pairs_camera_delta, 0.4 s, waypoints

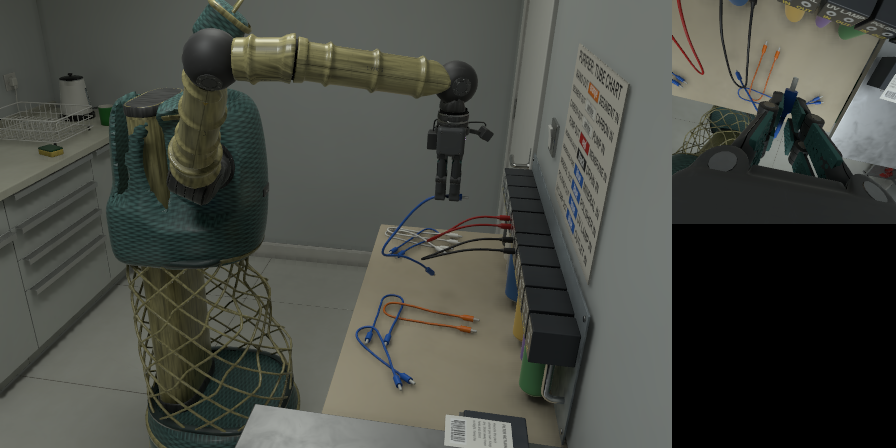R 241 -72 1302, 0 91 41, -22 40 -89, 13. Base. Camera 1688, 0 -91 -41

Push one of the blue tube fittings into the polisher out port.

position x=-16 y=+26 z=-92 rotation rx=+0.1 ry=-0.9 rz=-0.3 grip=-13 | base forward=+0 left=+0 turn_left=+0.0
